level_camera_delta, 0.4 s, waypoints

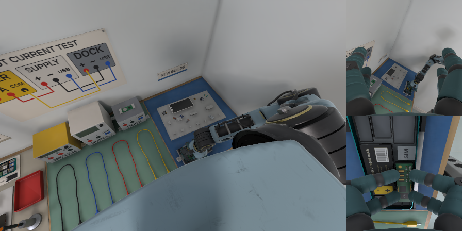R 115 698 171, -1 100 -1, 49 0 -87, 11, tips 19 -13 109, 19 14 109, -19 14 109, -19 -14 109. L -452 69 114, 73 7 68, 65 -40 -65, 112, tips 19 66 131, 19 -66 131, -19 -66 131, -19 66 131. Base. Head -28 60. Camera 720, 0 87 50, 100 0 0

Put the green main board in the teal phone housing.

R500499500500501499506t500497500i500503500m500503500r500497500 L500500501 B500500500
